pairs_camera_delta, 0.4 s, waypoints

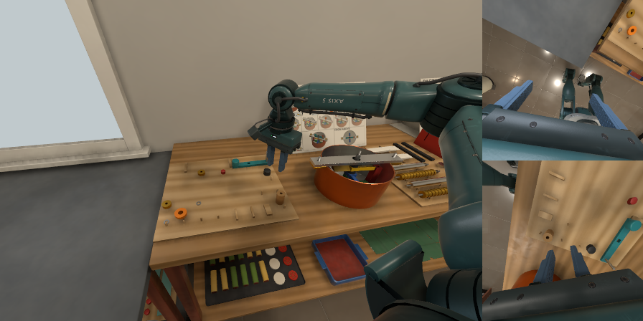R 106 12 565, 2 80 59, -70 -41 59, 31. L -333 106 139, 0 81 59, 91 -24 33, 110. Base. Head -24 36. Camera 478, 0 -81 -59

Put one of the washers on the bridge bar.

R: position x=-143 y=+41 z=-1 rotation rx=-0.7 ry=-19.7 rz=-13.5 | L: position x=+0 y=+0 z=+0 | base forward=+0 left=+0 turn_left=+0.0 | head pan=-0.1 tilt=+0.0
